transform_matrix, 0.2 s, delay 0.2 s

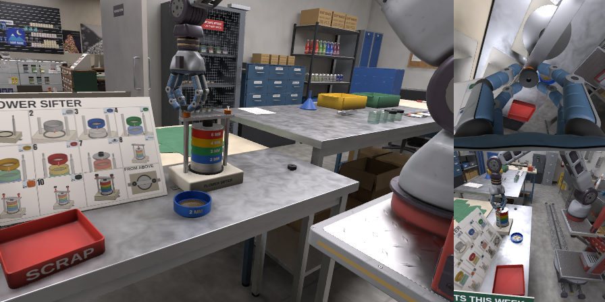R 869 138 254, 0 0 -100, -85 -52 0, 26, tips 18 -21 147, 18 21 147, -18 21 146, -18 -21 147. Base. Camera 115 541 382, 77 -57 -29, -58 -81 6
matrix: 0.519 -0.855 0.003 0.869 -0.855 -0.519 0.000 0.138 0.001 -0.003 -1.000 0.254; gripper: 0.026; thumb: 0.018 -0.021 0.147; index: 0.018 0.021 0.147; middle: -0.018 0.021 0.146; ring: -0.018 -0.021 0.147
base: 0.000 0.000 0.000

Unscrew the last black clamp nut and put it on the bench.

matrix: 0.416 -0.909 0.003 0.869 -0.909 -0.416 0.000 0.138 0.001 -0.003 -1.000 0.254; gripper: 0.022; thumb: 0.018 -0.018 0.147; index: 0.018 0.018 0.147; middle: -0.018 0.019 0.146; ring: -0.018 -0.018 0.147
